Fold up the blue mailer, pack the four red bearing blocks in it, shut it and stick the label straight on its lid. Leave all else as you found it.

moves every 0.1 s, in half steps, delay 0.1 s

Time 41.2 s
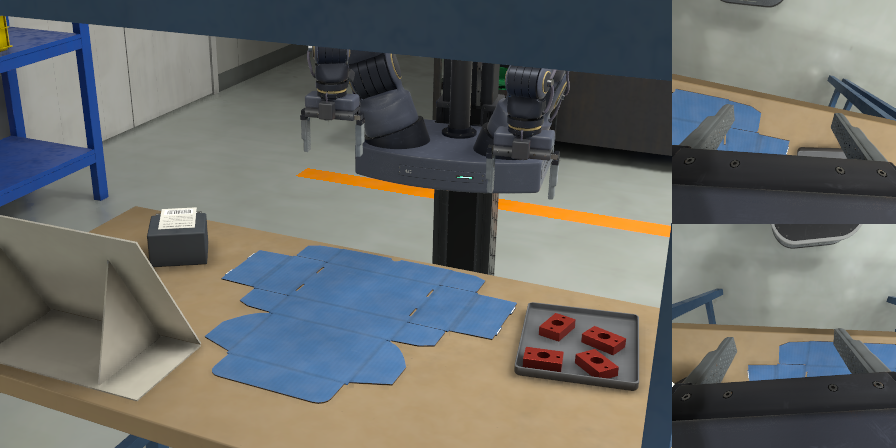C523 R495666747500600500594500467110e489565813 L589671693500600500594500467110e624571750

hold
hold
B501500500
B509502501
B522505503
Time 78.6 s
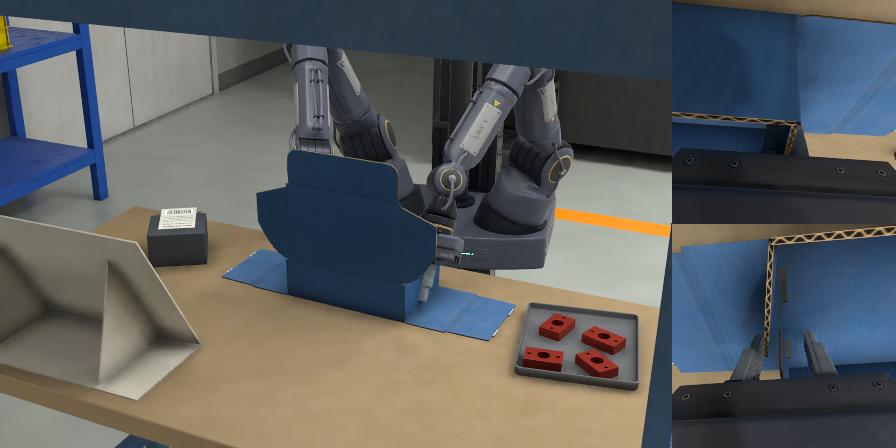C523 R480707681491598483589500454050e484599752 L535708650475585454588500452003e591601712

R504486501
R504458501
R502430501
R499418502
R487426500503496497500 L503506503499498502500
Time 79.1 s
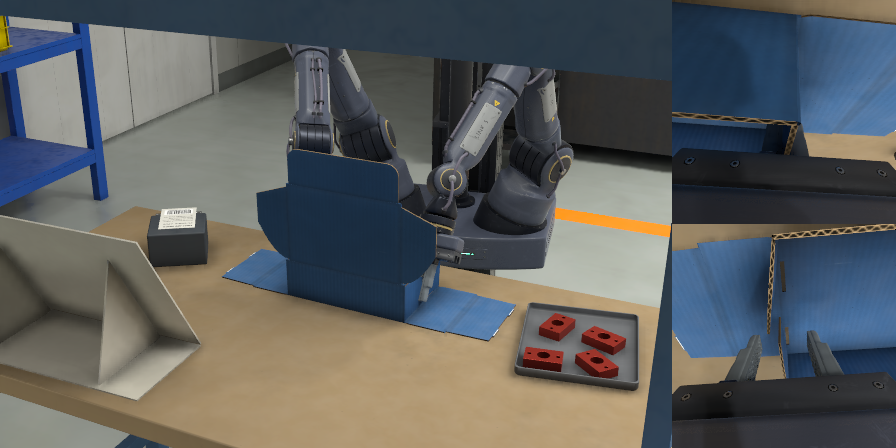C523 R480694681491598483589500454050e484596758 L535708650475585454588500452003e591601712

R456452497506486492500 L506506508499492502500
R426472496509480486500 L510506513497486500500
R416480495508476484500 L510506516497484500500
R416480495510474482500 L510506516497484500500
R413478496510474482500 L510506516499484502500
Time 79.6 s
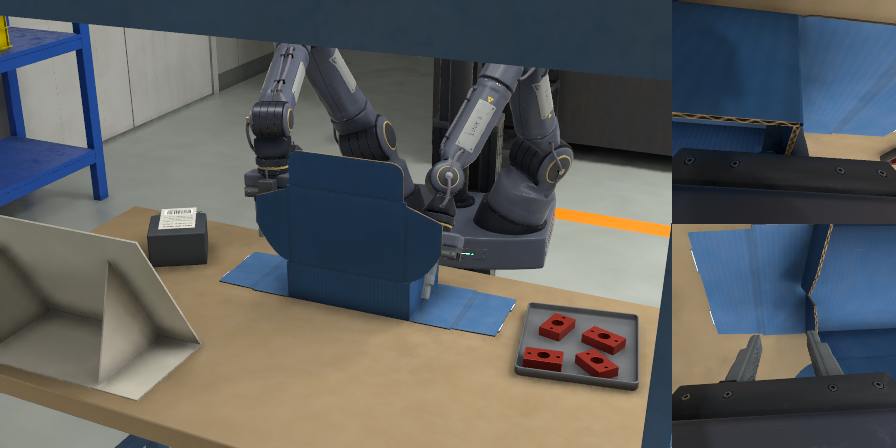C523 R463686680506599490595491470050e477600757 L537708653480585452592500461003e587599717

R413482496508476484500 L510506516498482499500
R415490500506480484500 L509506518498482499500
R417502504504484483500 L512506517498484499500
R420518509501492483500 L512504517499484502500
R423530512498498483500 L513504516499484502500
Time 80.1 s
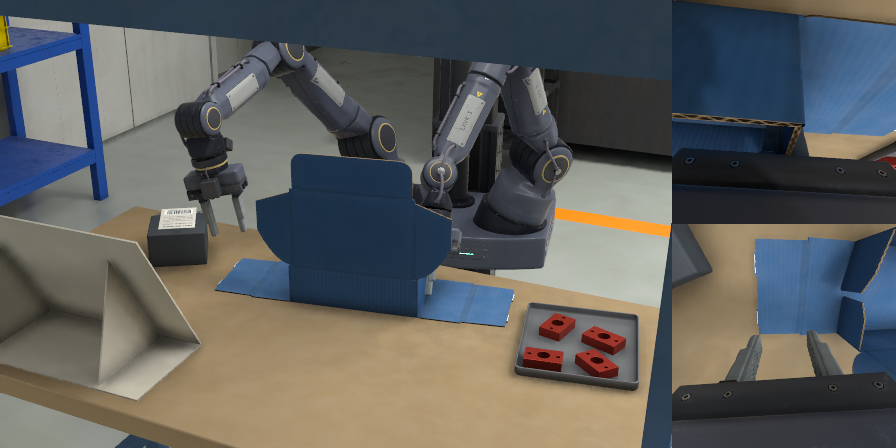C523 R440685680523597497596476485050e465613749 L539708657487585449597500475003e582598723

R420534515497500482500 L510504516498484499500
R435528513497500485500 L510504513497486500500
R465516508 L505504509497490500500
R493502502498500499500
hold
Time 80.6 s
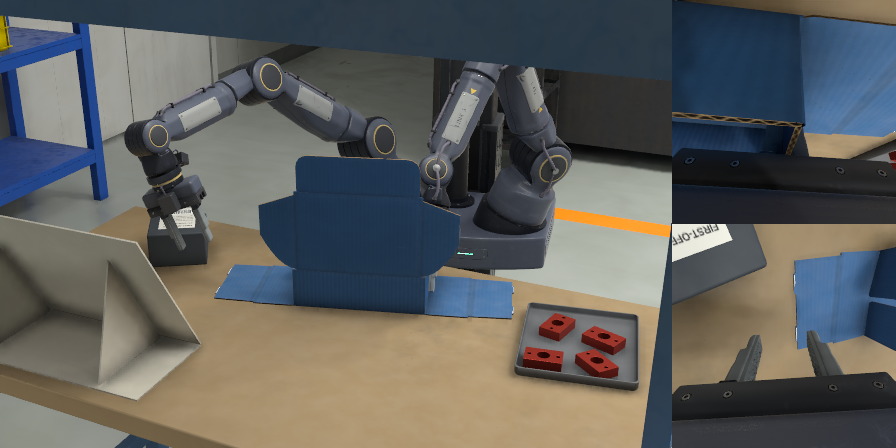C523 R426691682534594495593466486050e456624745 L540708660491585448599500484003e580597726

hold
L503504500
hold
R504496498
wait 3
R506532508498502496500 L504504501500500510500
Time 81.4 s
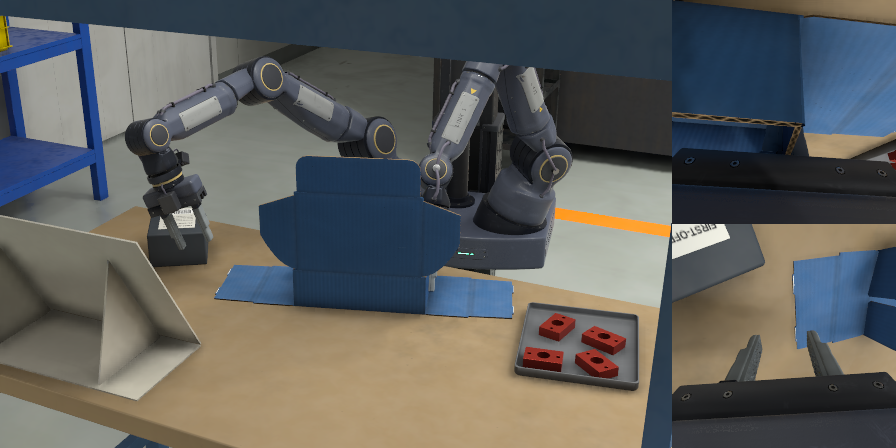C523 R426691682534594495593466485050e456624745 L540708660491585448599500484003e580597726

R512564510499504492500 L504504501502500523500
R529570506499502492500 L506504499503500528500
R545554496499500492500 L506504499502500525500
R555512493498500490500 L504504501501498514500
R556470492498500490500
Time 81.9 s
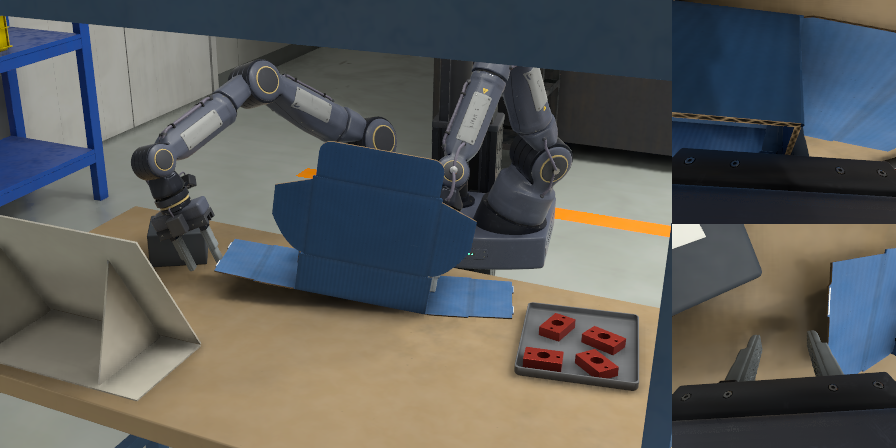C523 R433704682540591494590459484050e454625746 L541708660476584451597518484003e585596726

R553444492498500490500
R560438490497500485500
R564450488495500478500 L497504500499500502500
R569466489496498473500 L496504499497500497500
R569478489498498477500 L496504499498500493500
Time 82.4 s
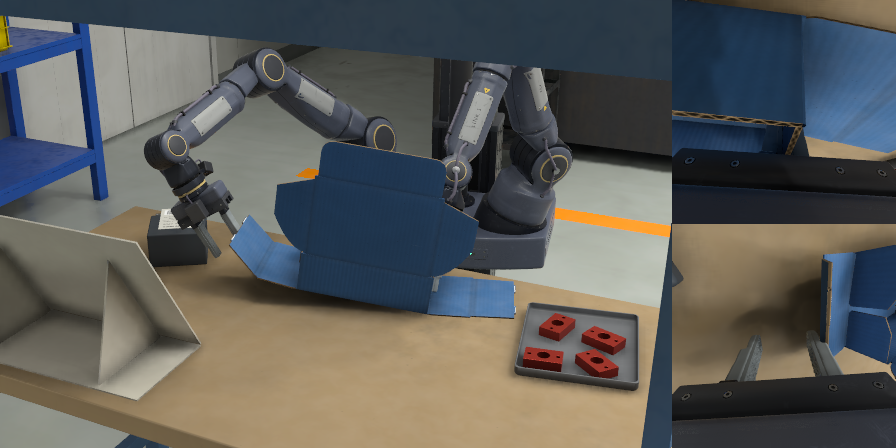C523 R447692680553584490583446485050e457621749 L541708660479584450598515485003e584596726

R574484489497500485500 L494504501496500492500
R581488487 L492504501496500492500
R577488488 L493504502496500489500
R576492490 L493504502496500489500
R577498488 L494504501496500492500
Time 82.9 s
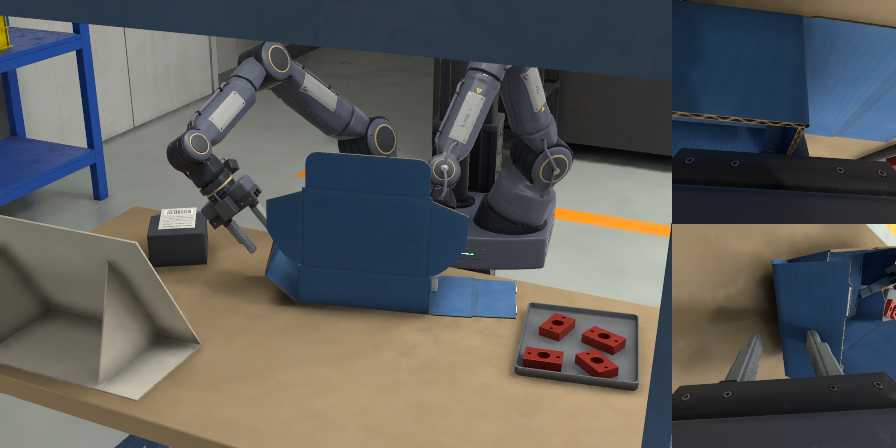C523 R465688677560579489578439486050e461615751 L541708660490585449599502484003e581597727

R573506490 L494504501
R563516490502498501500
R550526492501498511500
R538532495502500523500
R522528495500502531500
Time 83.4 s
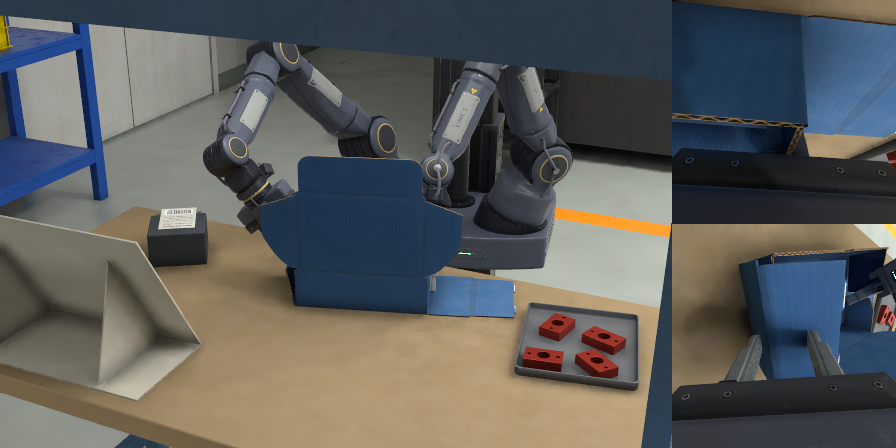C523 R481692674557582490581442486051e466611749 L540708660491585448599500484003e580597727

R509520492495502535500
R502516488491502536500
R501518486488502537500
R501520483484504536500
R498520480482504534500
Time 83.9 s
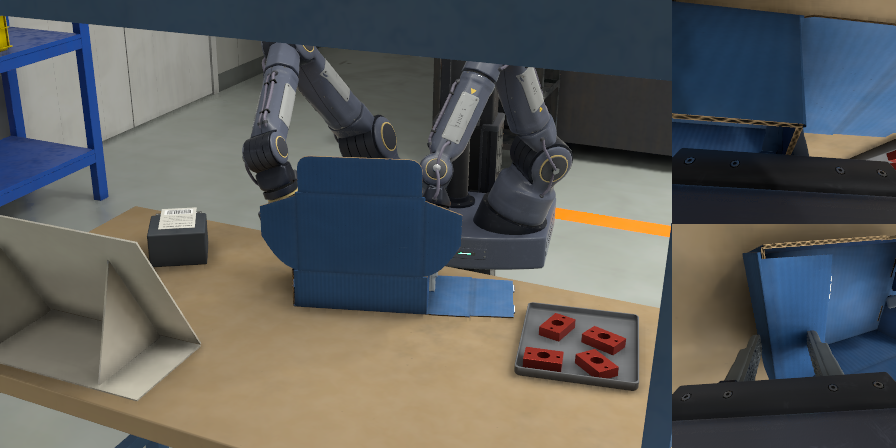C523 R483698671528594483594469487050e475605750 L540708660492585448599500484003e580598727

R497520479480506533500
R496520476479508532500
R496520476477508528500
R496520476478506523500
R496518476479506519500
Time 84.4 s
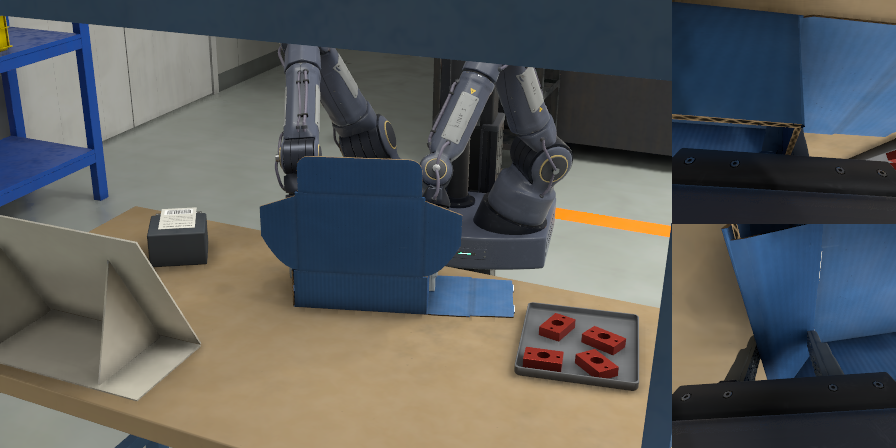C523 R482703665501594465599493485050e484601748 L540708660492585448599500485003e580598727

R497516479483504514500
R499510489489502507500
hold
hold
hold
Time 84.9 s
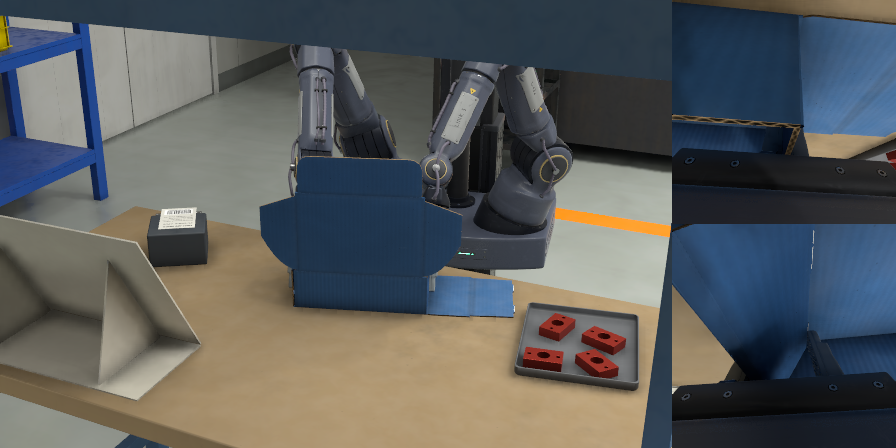C523 R482706661493589455599499483050e488601745 L540708660492585448599500485003e580598727

R490498502500500503460
R482498503500500503460
R475498505500500500460
R478500505
R483500504500502500469
hold
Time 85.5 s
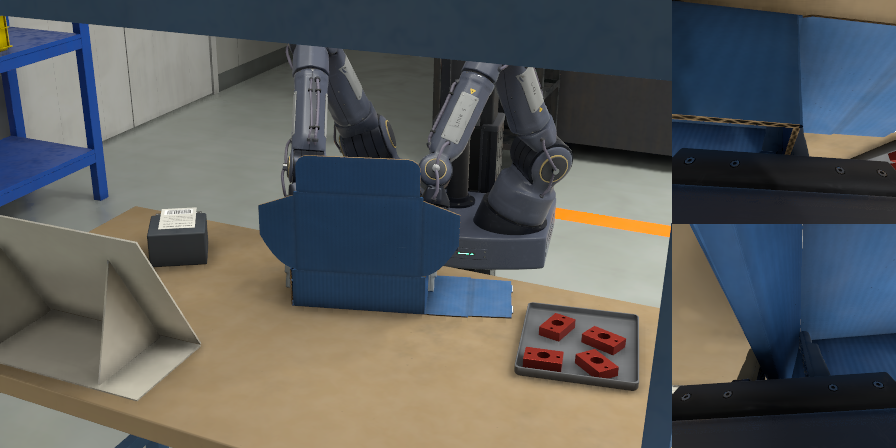C523 R478706662493589455599499483026e484601747 L539708660491585448599500484003e579598727

hold
hold
hold
hold
R502502501500500503496
